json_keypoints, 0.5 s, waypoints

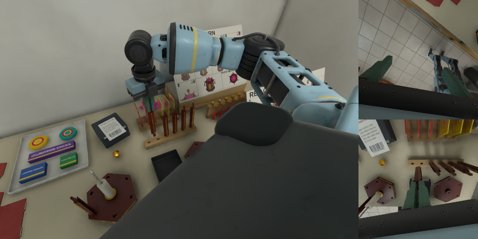R 502 -287 1007, 0 1 -100, -13 -99 -1, 5. L 279 402 1147, 0 0 -100, 0 -100 0, 110. Base. Head -45 46. Camera 124 -57 1394, 49 -49 -72, -71 -71 0
{"right": {"points": [501.2, -287.8, 1126.6, 503.4, -274.6, 1006.7, 500.2, -299.1, 1006.5]}, "left": {"points": [278.6, 402.0, 1267.1, 279.3, 337.4, 1146.8, 279.1, 467.4, 1147.3]}, "base": [0.0, 0.0, 0.000], "head": [-0.785, 0.808]}

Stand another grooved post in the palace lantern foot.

{"right": {"points": [498.9, -223.2, 1134.8, 492.5, -214.0, 1014.9, 506.0, -228.7, 1014.7]}, "left": {"points": [278.8, 402.2, 1267.0, 279.5, 337.7, 1146.8, 279.2, 467.7, 1147.3]}}
